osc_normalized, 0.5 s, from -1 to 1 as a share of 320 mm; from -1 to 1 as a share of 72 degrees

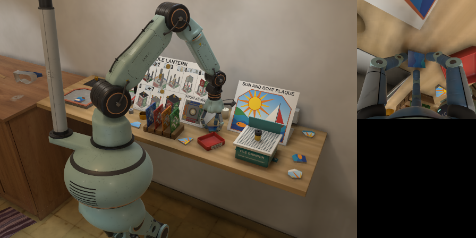R 390 -257 24, 0 0 -100, -100 3 0, 45, tips 0 -30 147, 27 16 146, -27 15 147. Base. Camera -883 -683 848, 78 37 -51, 42 -91 -2

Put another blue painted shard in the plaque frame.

[0.001, -0.002, -0.009, 0.000, 0.000, 0.000, 0.76, 0.000, 0.018, 0.001, -0.006, -0.004, -0.001, 0.004, -0.003, -0.002, 0.000, 0.000, 0.000]
